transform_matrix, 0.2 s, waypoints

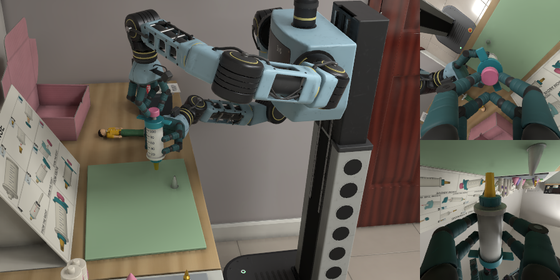R 468 97 123, 58 82 0, -82 58 0, 36, tips 18 -25 130, 19 26 131, -19 26 131, -19 -25 131. L 485 91 226, -3 -3 -100, 82 57 -4, 24, tips 19 20 130, 19 -20 131, -19 -6 127, -19 6 127. Base. Camera 564 1358 851, -16 -85 -50, -98 18 2
right matrix: -0.001 -0.818 0.575 0.468 -0.003 0.575 0.818 0.097 -1.000 0.000 -0.003 0.123; gripper: 0.036; thumb: 0.018 -0.025 0.130; index: 0.019 0.026 0.131; middle: -0.019 0.026 0.131; ring: -0.019 -0.025 0.131
left matrix: -0.574 0.819 -0.030 0.485 0.819 0.573 -0.026 0.091 -0.004 -0.040 -0.999 0.226; gripper: 0.024; thumb: 0.019 0.020 0.130; index: 0.019 -0.020 0.131; middle: -0.019 -0.006 0.127; ring: -0.019 0.006 0.127
base: 0.000 0.000 0.000

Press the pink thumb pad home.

right matrix: -0.003 -0.818 0.575 0.468 -0.004 0.575 0.818 0.097 -1.000 0.000 -0.005 0.122; gripper: 0.021; thumb: 0.018 0.004 0.116; index: 0.017 -0.018 0.106; middle: -0.019 -0.018 0.106; ring: -0.019 0.017 0.106
left matrix: -0.573 0.819 -0.031 0.485 0.819 0.573 -0.024 0.092 -0.002 -0.040 -0.999 0.228; gripper: 0.028; thumb: 0.019 0.023 0.130; index: 0.019 -0.024 0.131; middle: -0.019 -0.009 0.127; ring: -0.019 0.009 0.127
